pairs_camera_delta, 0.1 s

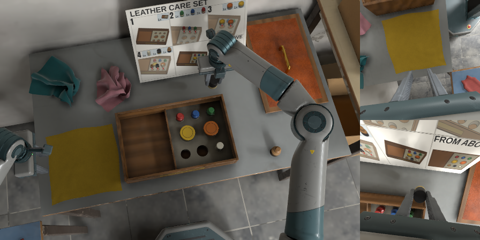R 122 -144 1281, -1 29 96, 99 -15 6, 35. L -448 140 1142, -1 30 96, 16 94 -29, 45. Base. Camera 1264, 1 -30 -95

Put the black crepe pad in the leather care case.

R: position x=-4 y=+13 z=-42 rotation rx=-0.1 ry=+0.0 rz=+0.0 grip=-6 | L: position x=+0 y=+0 z=+0 rotation rx=+0.0 ry=-0.1 rz=+0.0
